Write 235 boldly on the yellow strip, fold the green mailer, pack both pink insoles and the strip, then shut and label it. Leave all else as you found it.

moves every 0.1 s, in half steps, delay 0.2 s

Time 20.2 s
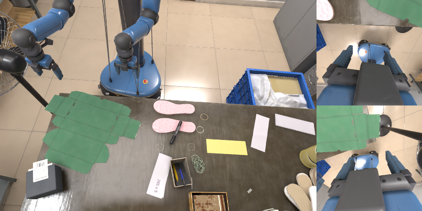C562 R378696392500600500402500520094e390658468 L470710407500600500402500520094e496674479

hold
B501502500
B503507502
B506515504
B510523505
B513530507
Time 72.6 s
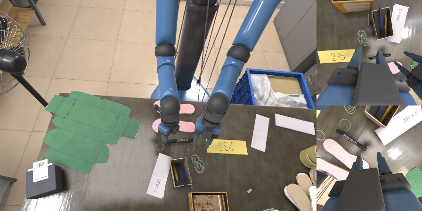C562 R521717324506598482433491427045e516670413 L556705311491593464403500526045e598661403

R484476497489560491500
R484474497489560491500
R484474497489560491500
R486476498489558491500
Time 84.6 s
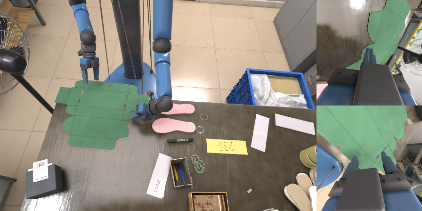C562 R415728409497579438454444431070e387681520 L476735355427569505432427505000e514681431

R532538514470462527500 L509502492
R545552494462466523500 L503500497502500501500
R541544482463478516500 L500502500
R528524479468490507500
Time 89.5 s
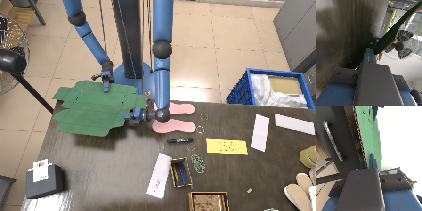C562 R435743398512488401499401512007e391690492 L462729355408537513463407502000e513674420

R498502496516504503500 L499480541
R498502493513504503500 L498480551
R499502492512504502500 L499484560
L499488562
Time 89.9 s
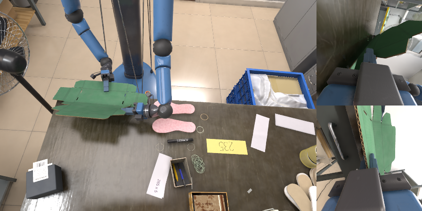C562 R435743399514496401500400504008e387688496 L462724361406531512469405502000e513679428

L501494561
R502500494506500502500 L497504556502502494500
R501500496507500501500 L494516547502500486500
R499500502506500500500 L493524539500500479500
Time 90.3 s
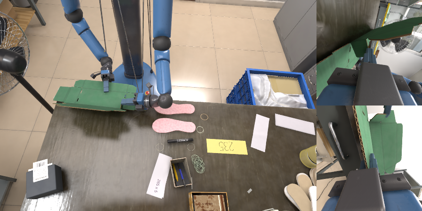C562 R435743398513500401500400500007e386688497 L462722373406532513468405502000e513686442

R499500502 L493528536498502475500
R499500502503500500500 L491530535498502477500
R500500500 L491530529500500482500
R500500500500500500500 L494528519500500487500
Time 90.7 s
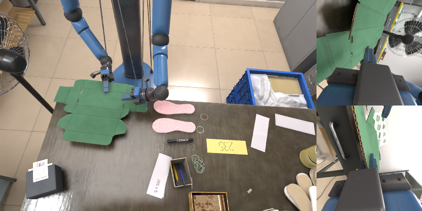C562 R435743398513503401500400497007e385688498 L461727382413547513452412503000e511689453

R498500499497500500500 L498526512500500494500
L500520506500500497500
L502512501500500497500
hold
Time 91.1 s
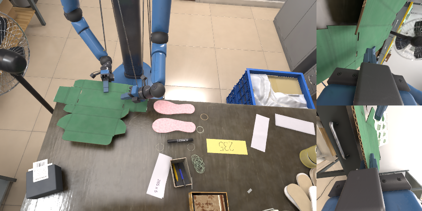C562 R435743398513502401500400498007e385688498 L460734386417554513446416503000e510690457

R502500501499500502500
hold
R500500500500500500500 L500500500
hold
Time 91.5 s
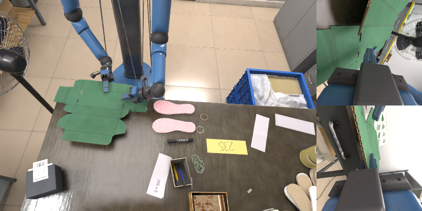C562 R435743398513502401500400498007e385688498 L460734386417555513445417503000e510690458

R500500500
L498504499
L498510499500500497500
L501512498
L501510498500500497500
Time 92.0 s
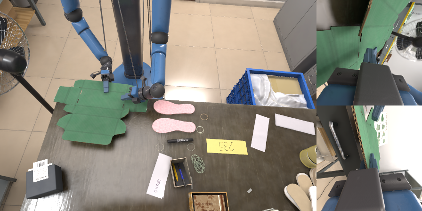C562 R435743398513502401500400498007e385688498 L460735386418555513445417503000e510690457

L500510497500500497500
L498510499500500497500
L500510500500500497500
L502510501500500497500
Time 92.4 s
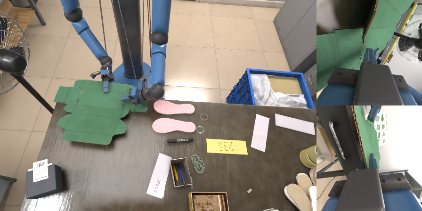C562 R435743398513502401500400498007e385688498 L460738385419557513443418503000e510690457

L502508501500500497500
L500506503
L500504503
L499504502
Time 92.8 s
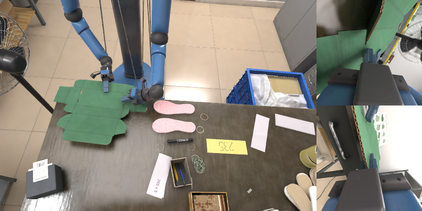C562 R435743398513502401500400498007e385688498 L460740386420559513441419503000e510690456

L500504500
hold
hold
L515490497
L534476494
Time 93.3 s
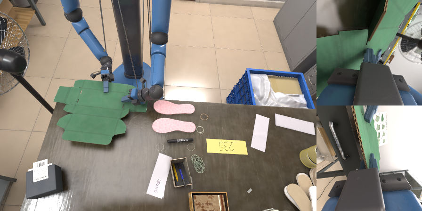C562 R435743398513502401500400498007e385688498 L460741386420558513441419503000e510690457

R500500500497500500500 L552462489
R500502500492500501500 L562454479499498502500
R498502499486502501500 L564454455495496503500
R500504500483502501500 L558462429492494506500
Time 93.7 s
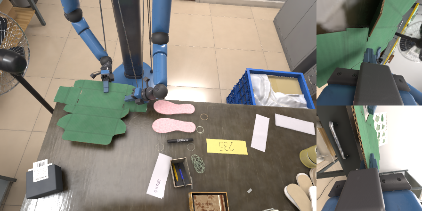C562 R435743398513501401500400499007e386688497 L466736385420559513441419503000e511690456

R500504500482500500500 L542472410489492509500
R501504498480500502500 L525486403489488509500
R500504497483500501500 L500504398491486508500
R500502497486500501500 L477518404491486508500
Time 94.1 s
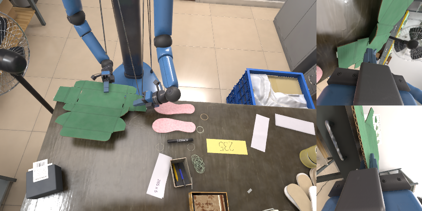C562 R435743398512488401500401512007e391690493 L479727371417555506445417505000e515687446

R500502500492500501500 L453522426494490513500
R500500500494500500500 L438520453499492517500
L429514479500496521500
L425510499502500523500
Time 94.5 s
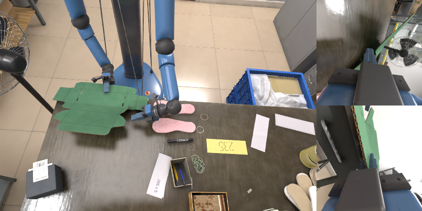C562 R435743398513477403501403523007e397691487 L475730351412548495452412505000e516680430

R500500500 L425506507503502521500
L434500510504504517500
R500500500503500500500 L461488509504508511500
R500500500506500500500 L488480511504510508500
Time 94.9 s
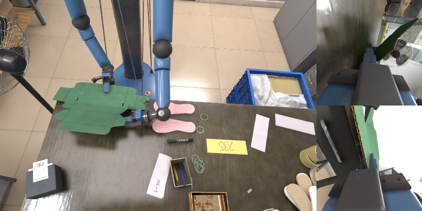C562 R435743398512476404501403524007e397691486 L459732349406533495467406504000e512675422

R502500501510500501500 L500478513503508505500
R502498501512500502500 L502480513502506501500
R499498502516500500500 L504484514502504501500
R500498500518498500500 L503488515500502503500
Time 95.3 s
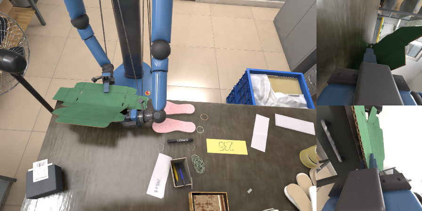C562 R435743398512480403500402521007e395691488 L454729351404526502474404503000e511673419

R500498500520500501500 L503490518500504503500
R500498500518500500500 L503488524502506504500
R500500500516500500500 L504486529503506503500
R498500499512502502500 L504484538503508503500
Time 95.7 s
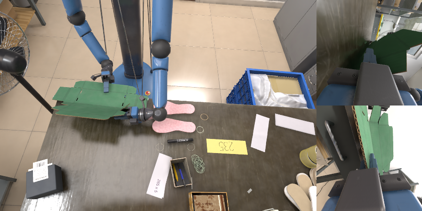C562 R435743398512491401500400509007e389689494 L455726354403525505475403503000e511676423

R498500499510502501500 L507482548503510503500
L507484551502510501500
R497502497506502502500 L504492532502508501500
R497502497 L502498513
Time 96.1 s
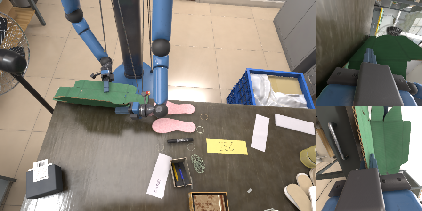C562 R435742398514499401499400501007e386688497 L456723362403523511477403502000e511680430

R497502497504504501500
L500498500
hold
L500498503
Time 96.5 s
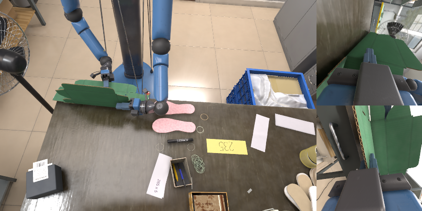C562 R435742398514500401500400500007e385688498 L456722366404523514477403502000e512682433

R495502496506504500500 L505498515
R497502495507504501500 L509498529500502497500
R495502496507504501500 L509502539501506496500
R498498496506504500500 L506506542501508493500
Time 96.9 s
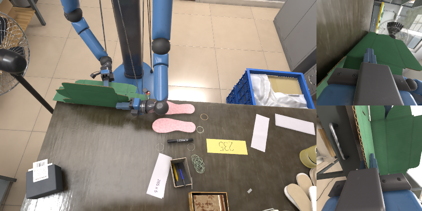C562 R436742398514501401499400499007e385688498 L457722367404523514477403502000e512683435

R497500495506504500500 L505512541500506484500
L503522542501502474500
L502532541501502472500
L501542543502504470500
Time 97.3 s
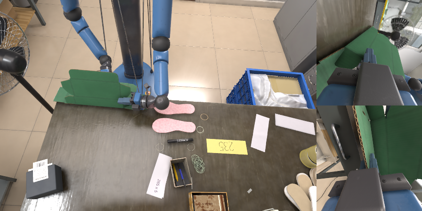C562 R436742399516504401498400496007e384687499 L458722374406529517471404504000e512686442

L500552547502504470500
R497504482 L498564548505504473500
R501502496500500500500 L501502496500500500510
L500502494500502503505
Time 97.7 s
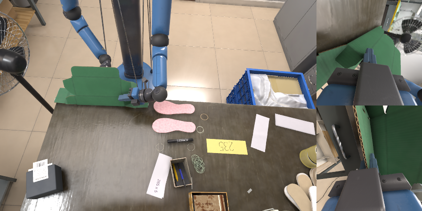C562 R435742400516503401497400496007e384687500 L459723378412546513455411506000e511688450

hold
L498502506
hold
hold
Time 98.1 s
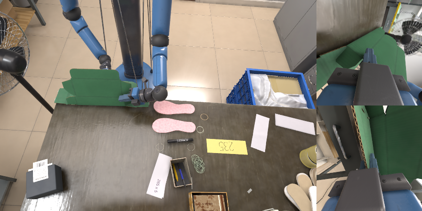C562 R436742400517503402497400497007e383687500 L459722377412545512455411507005e511689450

hold
R496502483502510504500 L505500491508496525500
R494502476499516507500 L511496478511490546500
R493504481 L509496465507490535500
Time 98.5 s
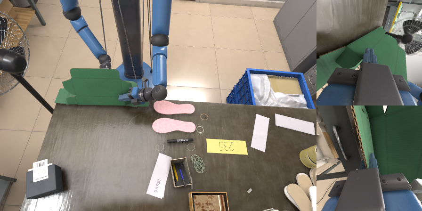C562 R436742400518503402497400497007e383687500 L459723378412546512454411507000e511688450

L505502457501490517500
R491500492500508500500 L500506450499490504500
R495500496496506499500 L499510449498490499500
R497502497492504501500 L498508456498492499500
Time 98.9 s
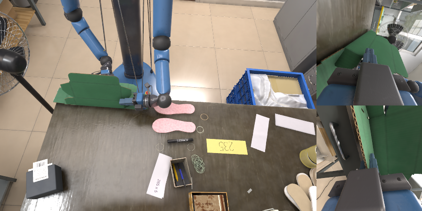C562 R435742398513502401501400498007e385688498 L460722371403523507477403500000e513686443

R500500497489502501500 L504506467498494499500
R500500497486502501500 L522500480498496499500
R498500499486502501500 L543492492
R500502500486500501500 L568484497498498499500
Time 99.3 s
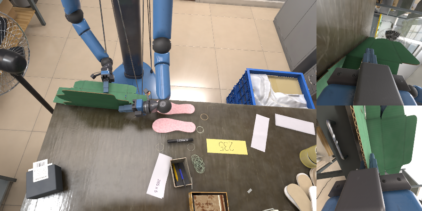C562 R435743397511497401500400503007e387689496 L460724361403524501476403500000e513683436

R499502502487500500500 L582482502498496496500
R500500500489500501500 L578496529497494485500
R500500500492500501500 L564514557495492472500
R500502500492500501500 L546528579496488462500
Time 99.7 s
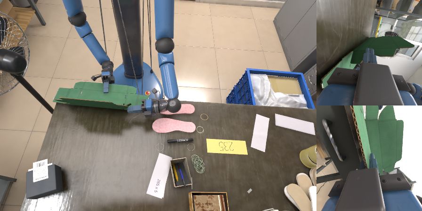C562 R435743397511486402500401514007e392690491 L474721361403525499475403500000e517683437

L530530588494486458500
R500500500497500500500 L501526585491486461500
R500500500497500500500 L476520577490486468500
R500500500 L472512558491490477500
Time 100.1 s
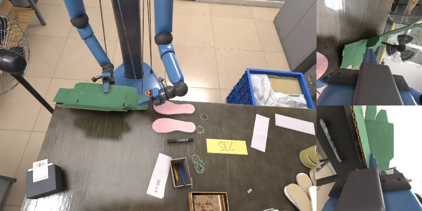C562 R435743397511480403501402520007e395691489 L485726376414549489450413501000e515690459

L479506540495492485500
L489502519
L498502506498500499500
hold
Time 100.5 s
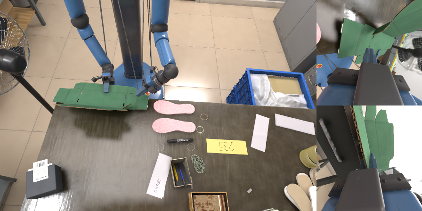C562 R435743397511479403501402521007e396691488 L480729389426564479434424501000e510691480

hold
R500502500492502501500
R500504500483502501500 L496498499
R500504497482500503500 L482496490502502504500
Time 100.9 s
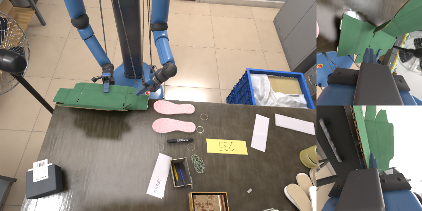C562 R435743397511479403501402521007e396691488 L480729390427564478434425501000e510691481

R500502497483500501500 L468492478502506507500
R500500497489500501500 L458488472502508507500
R500500497494500500500e526494470 L455486470502508507500
L460488466502508507500
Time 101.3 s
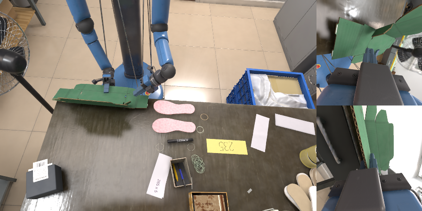C562 R435744397511466407502406535007e406691478 L476728388425563480436423502000e510691478

L474494465502506507500
L499500465500504506500
L519508466
L523512464
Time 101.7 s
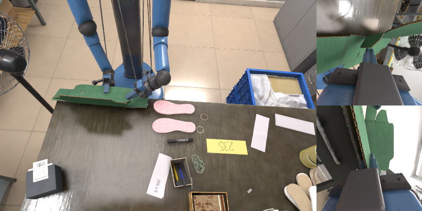C562 R435744397511464408502407537007e409691474 L468726380420559486440420504000e511691469

L517514462
L505518460
L497520461
L490518465
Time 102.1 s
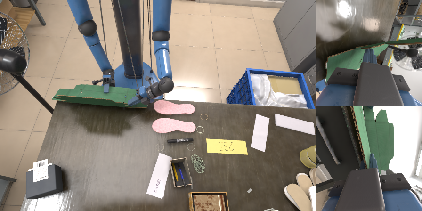C562 R435744397511464408502407537007e409691474 L472728372419558487441419505000e512690460

L485516471
L490508484
L500500494
L514486502
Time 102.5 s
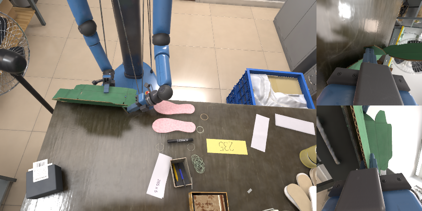C562 R435744397511464408502407537007e409691474 L470733365419558487441419505000e512688452

L530470505
R502500501504500501500 L541460501502500501500
R502500501508500499500 L543462492503502505500
R500500500513500500500 L527484465504506514500
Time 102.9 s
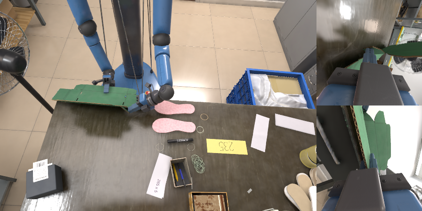C562 R435744397511463408502407537007e409691474 L473730365420558486441419505000e513689452

R500498500516500500500 L508508441506508521500
R498498499521500500500 L488518440507506522500
R500498500524500499500 L465518457504504520500
R499498502524500499500 L449514480503502515500
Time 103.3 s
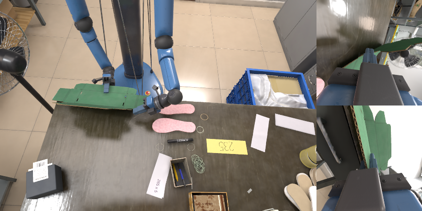C562 R435743397510472404501404528007e401691483 L479726358414550491449414504000e516685441

R499496502524500499500 L443512493501500511500
R500496503518500500500 L441510502501498508500
R500498503513498500500 L441510502499498507500
R500498500508498499500 L446510502499498507500
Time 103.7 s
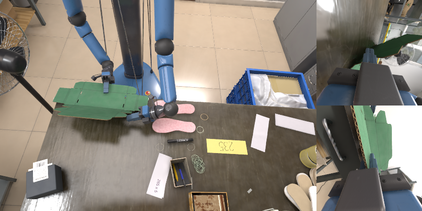C562 R435743397510491401501400509007e390689493 L469729352408539494461408503000e515680430

R503498500506498500500 L455508501499498507500
L468506504
R504500501 L486500501
L497498500
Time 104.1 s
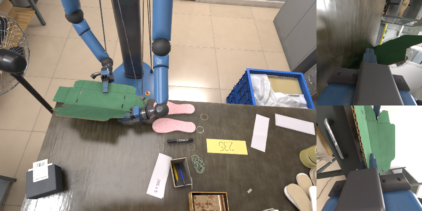C562 R434743397509498400499400502007e387688496 L457732352406533493466406503000e511680429

R500500500502500501500
L502500501502500501500
R500500500
hold
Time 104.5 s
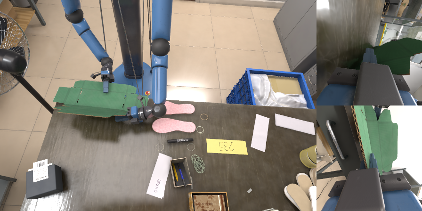C562 R435742397511499401500400501007e387688496 L455732352406533493467406503000e511680429

L500494506502506504500
R500500500503500500500 L501484514505518512500
R500498500507500501500 L502476523507518514500
R498498499509502502500 L502470528505512510500
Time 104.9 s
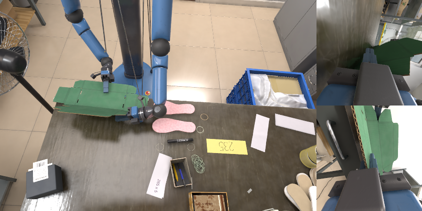C562 R435742397511499401500400501007e387688496 L455731353405531495469405502000e511679428

R500500500507500501500 L503474537502510504500
R499500502506500500500 L505472541502510501500
R500500500 L505478546503510503500
L504484551503510503500
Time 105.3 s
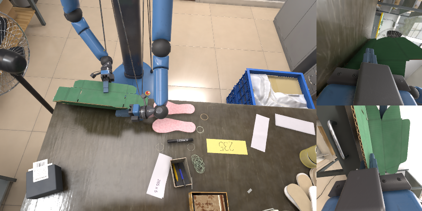C562 R435742397511504401500400496007e385688498 L456726359403524506476403502000e512679428

L505490549503510500500
R498500499 L504496548501510496500
L504504545501508490500
R497500497504502501500 L504514545500504482500
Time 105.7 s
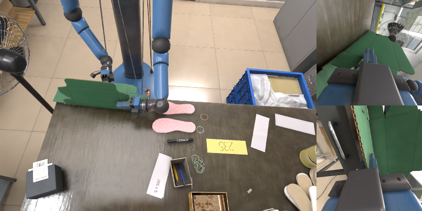C562 R435742397511504401499400496007e385688498 L457722369404524513476403502000e512683437

L502522541501502474500
L502526538501502472500
L500528534499502473500
R497502495 L498530533499502476500
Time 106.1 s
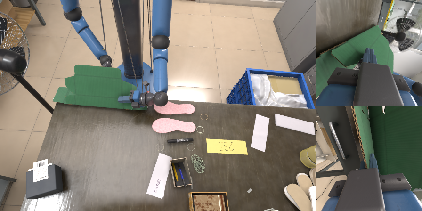C562 R435742398513505401500400495007e385687499 L458725378408537516463407503000e511687447

R498498493500506500500 L499532528500502482500
R499496492496506499500 L501536524500502487500
L500538518502502491500
L500538513504502493500
